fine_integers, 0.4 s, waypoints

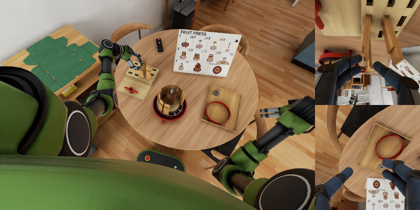R 491 -439 1000, 30 12 -95, -38 93 0, 55, tips 0 -36 145, 12 36 147, -12 35 147. L 668 318 895, 0 -66 -75, 99 -11 10, 20, tips 0 19 146, 12 -19 147, -12 -18 147. Base. Camera 92 18 1619, 41 12 -91, 29 -96 0
49090,-43895,100043,-5407,27639,913,5471,0,-3620,14509,1152,3585,14690,-1151,3536,14679,66776,31798,89495,19169,16460,-6194,2035,0,1912,14571,1152,-1851,14687,-1151,-1815,14668,0,0,0

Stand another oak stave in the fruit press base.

49142,-43905,100007,-5405,27642,926,5487,0,-3689,14512,1152,3574,14697,-1151,3526,14686,66369,31872,86615,19183,16408,-6109,2001,0,1907,14575,1152,-1812,14713,-1152,-1837,14674,-21,-7,4
